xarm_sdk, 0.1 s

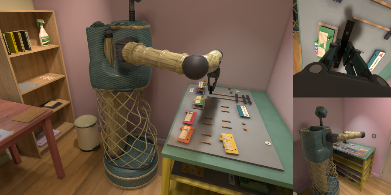R 650 -51 134, 1 0 -100, 99 -11 1, 18. Base. Camera 469 -1342 632, -20 88 -43, 97 23 0
arm.set_servo_cartesian([650.4, -50.7, 133.7, 179.3, -0.4, 84.0])
arm.set_gripper_position(133)
base.move(0.0, 0.0, 0.0)

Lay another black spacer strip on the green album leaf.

arm.set_servo_cartesian([613.2, -76.8, 126.5, 179.8, -0.2, 84.0])
arm.set_gripper_position(65)
